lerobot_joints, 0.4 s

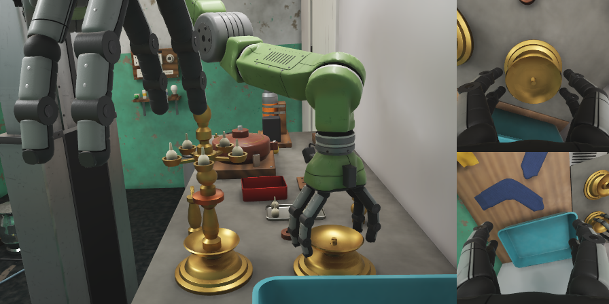R joints 46 -8 94 31 110 159 -26, 385 -513 342, 0 0 -100, 0 100 0, 126, tips 18 -74 147, 18 74 147, -18 74 147, -18 -74 147. L joints -38 30 15 37 150 98 43, 499 -128 63, 0 0 -100, 81 58 0, 100, tips 18 58 147, 18 -58 147, -18 -58 147, -18 58 147. Torso joints 825. Base. Camera 540 -766 391, -31 91 -27, 95 31 -6
{"right_j1.pos": 46.0, "right_j2.pos": -7.9, "right_j3.pos": 93.8, "right_j4.pos": 31.2, "right_j5.pos": 110.0, "right_j6.pos": 159.4, "right_j7.pos": -26.0, "right_grip.pos": 100, "right_thumb_x.pos": 18.5, "right_thumb_y.pos": -73.8, "right_thumb_z.pos": 146.7, "right_index_x.pos": 18.4, "right_index_y.pos": 73.7, "right_index_z.pos": 146.7, "right_middle_x.pos": -18.4, "right_middle_y.pos": 73.7, "right_middle_z.pos": 146.7, "right_ring_x.pos": -18.4, "right_ring_y.pos": -73.7, "right_ring_z.pos": 146.7, "left_j1.pos": -37.8, "left_j2.pos": 30.5, "left_j3.pos": 14.8, "left_j4.pos": 36.8, "left_j5.pos": 149.9, "left_j6.pos": 98.4, "left_j7.pos": 43.5, "left_grip.pos": 79, "left_thumb_x.pos": 18.4, "left_thumb_y.pos": 58.3, "left_thumb_z.pos": 147.0, "left_index_x.pos": 18.4, "left_index_y.pos": -57.9, "left_index_z.pos": 147.0, "left_middle_x.pos": -18.4, "left_middle_y.pos": -57.9, "left_middle_z.pos": 147.0, "left_ring_x.pos": -18.4, "left_ring_y.pos": 58.0, "left_ring_z.pos": 146.9, "t1.pos": 824.9, "forward.pos": 0.0, "left.pos": 0.0, "turn_left.pos": 0.0}

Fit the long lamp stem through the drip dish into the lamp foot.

{"right_j1.pos": 46.0, "right_j2.pos": -8.1, "right_j3.pos": 93.9, "right_j4.pos": 31.2, "right_j5.pos": 109.9, "right_j6.pos": 159.4, "right_j7.pos": -26.0, "right_grip.pos": 100, "right_thumb_x.pos": 18.5, "right_thumb_y.pos": -73.8, "right_thumb_z.pos": 146.7, "right_index_x.pos": 18.4, "right_index_y.pos": 73.6, "right_index_z.pos": 146.7, "right_middle_x.pos": -18.4, "right_middle_y.pos": 73.6, "right_middle_z.pos": 146.7, "right_ring_x.pos": -18.4, "right_ring_y.pos": -73.6, "right_ring_z.pos": 146.7, "left_j1.pos": -37.8, "left_j2.pos": 24.6, "left_j3.pos": 22.3, "left_j4.pos": 42.1, "left_j5.pos": 145.4, "left_j6.pos": 108.0, "left_j7.pos": 41.0, "left_grip.pos": 80, "left_thumb_x.pos": 18.5, "left_thumb_y.pos": 58.5, "left_thumb_z.pos": 147.0, "left_index_x.pos": 18.4, "left_index_y.pos": -58.4, "left_index_z.pos": 146.9, "left_middle_x.pos": -18.4, "left_middle_y.pos": -58.4, "left_middle_z.pos": 146.9, "left_ring_x.pos": -18.4, "left_ring_y.pos": 58.0, "left_ring_z.pos": 146.9, "t1.pos": 824.9, "forward.pos": 0.1, "left.pos": 0.0, "turn_left.pos": 0.0}
